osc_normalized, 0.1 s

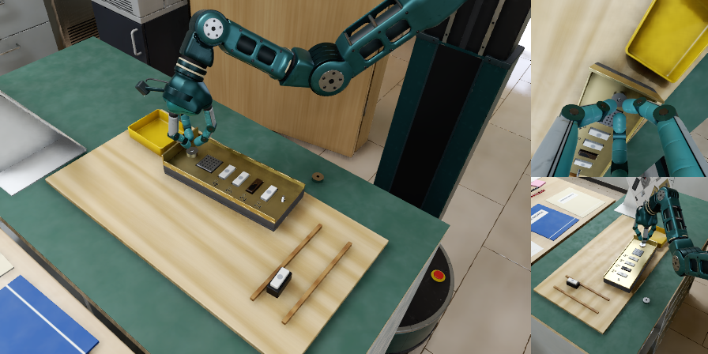R 505 -348 938, 0 0 -100, -100 -1 0, 10, tips 0 -13 152, 12 7 152, -12 7 152. Base. Camera 1028 234 1591, -58 -42 -70, -62 78 4

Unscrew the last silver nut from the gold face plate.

[0.000, 0.000, 0.000, 0.000, 0.000, 0.000, 1.00, 0.000, 0.026, -0.012, -0.031, -0.017, -0.018, 0.031, -0.018, -0.018, 0.000, 0.000, 0.000]
